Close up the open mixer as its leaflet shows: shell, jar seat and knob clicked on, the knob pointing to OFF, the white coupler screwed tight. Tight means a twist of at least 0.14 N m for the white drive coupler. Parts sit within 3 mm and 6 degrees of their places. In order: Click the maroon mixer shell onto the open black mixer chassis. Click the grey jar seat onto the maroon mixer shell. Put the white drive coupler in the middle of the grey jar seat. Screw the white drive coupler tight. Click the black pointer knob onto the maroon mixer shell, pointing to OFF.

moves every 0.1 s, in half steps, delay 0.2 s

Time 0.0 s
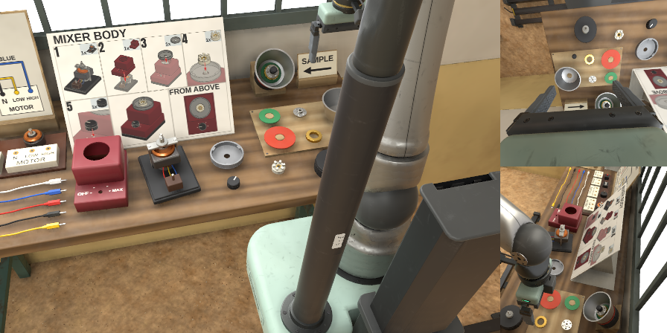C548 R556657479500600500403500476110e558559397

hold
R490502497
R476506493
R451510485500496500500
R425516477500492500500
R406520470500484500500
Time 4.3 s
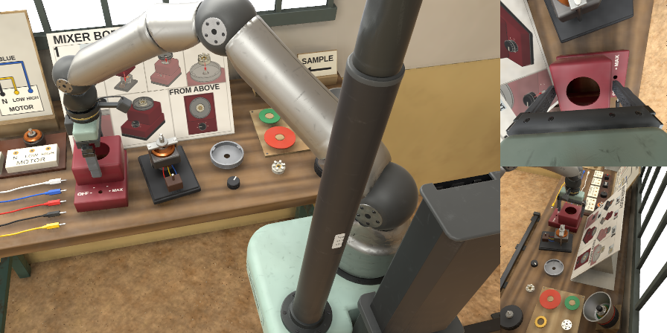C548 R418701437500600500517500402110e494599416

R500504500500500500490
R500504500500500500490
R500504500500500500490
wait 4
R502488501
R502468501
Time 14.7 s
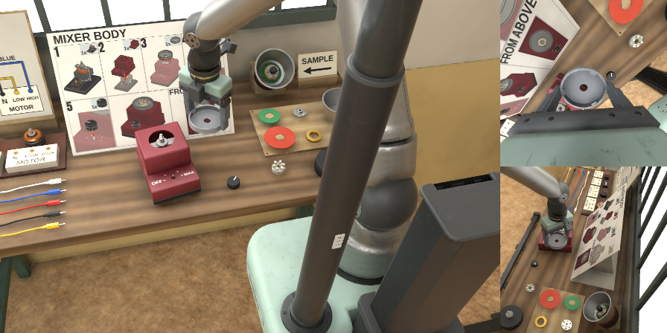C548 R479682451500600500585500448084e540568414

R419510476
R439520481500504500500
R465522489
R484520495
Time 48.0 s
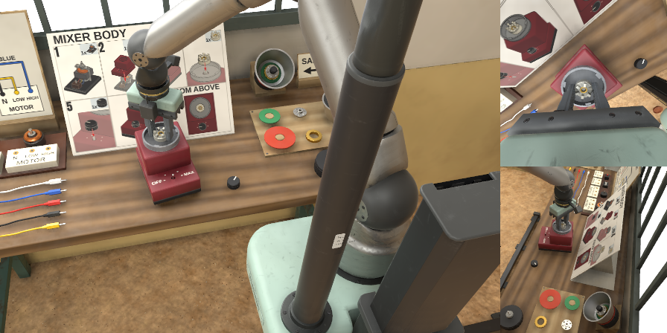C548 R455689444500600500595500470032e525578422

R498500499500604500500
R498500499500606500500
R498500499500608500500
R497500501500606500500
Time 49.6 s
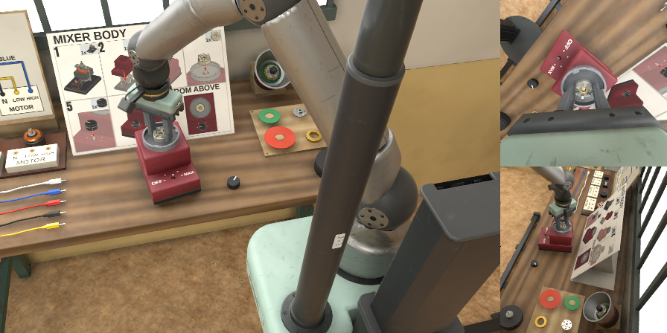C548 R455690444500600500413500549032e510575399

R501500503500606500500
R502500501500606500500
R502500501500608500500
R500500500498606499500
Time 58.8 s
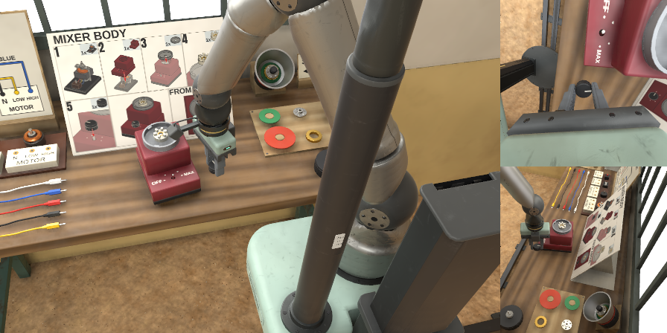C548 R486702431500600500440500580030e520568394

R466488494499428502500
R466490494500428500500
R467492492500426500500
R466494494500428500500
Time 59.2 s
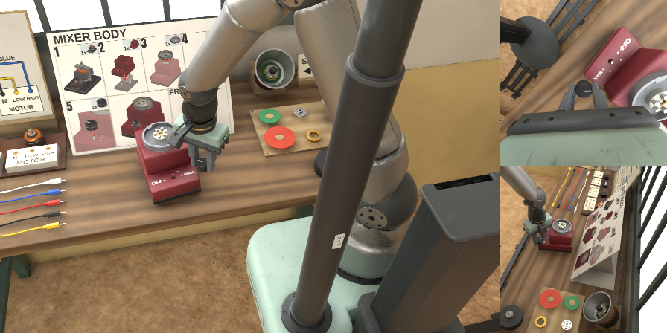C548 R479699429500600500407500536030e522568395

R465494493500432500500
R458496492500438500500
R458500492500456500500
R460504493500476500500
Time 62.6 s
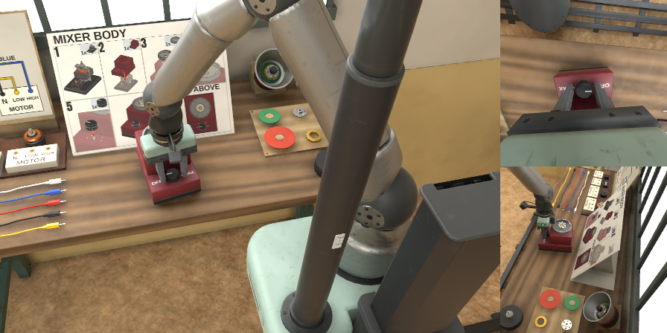C548 R462705427500600500408500460040e512575402

hold
R500486500
R500468500
R503440495
R505418487
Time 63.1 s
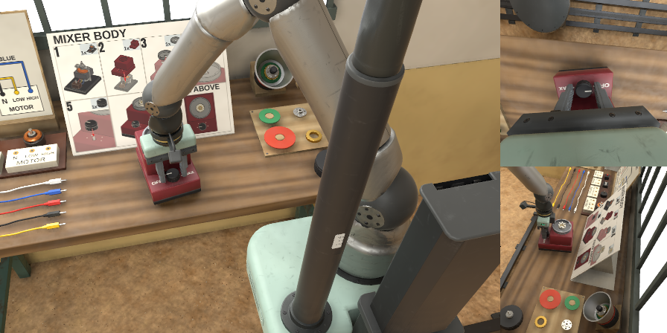C548 R462704426500600500408500460040e513574402

R510404476
R513406470500500500540
R513422475
R507440483
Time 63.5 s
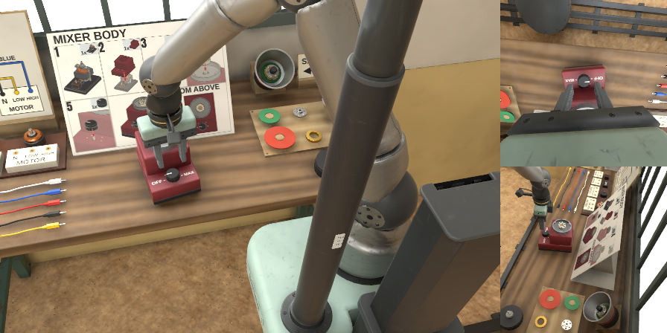C548 R463690424500600500408500460040e523567395

R502462492
R501480498
R500492500
hold
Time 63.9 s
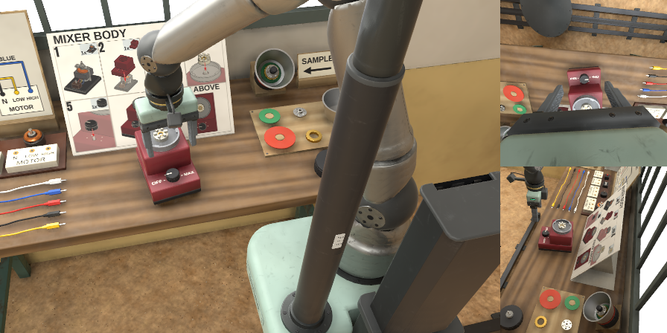C548 R465674420499600500408500460080e532562389

hold
hold
hold
hold
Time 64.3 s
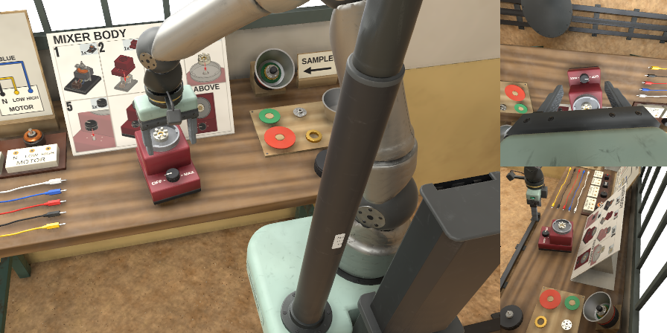C548 R465673419500600500408500460080e533562389

hold
hold
hold
hold
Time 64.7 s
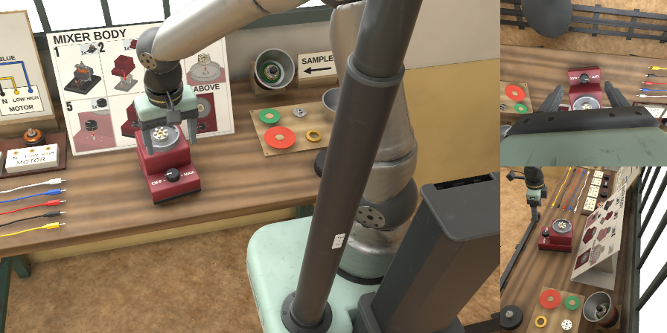C548 R465673419500600500408500460080e533562389

hold
hold
hold
hold
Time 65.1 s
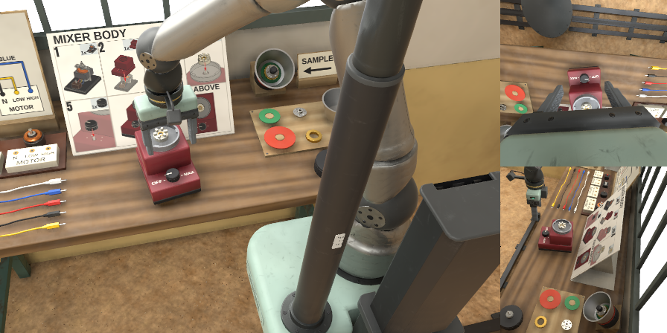C548 R465673419500600500408500460080e533562389

done
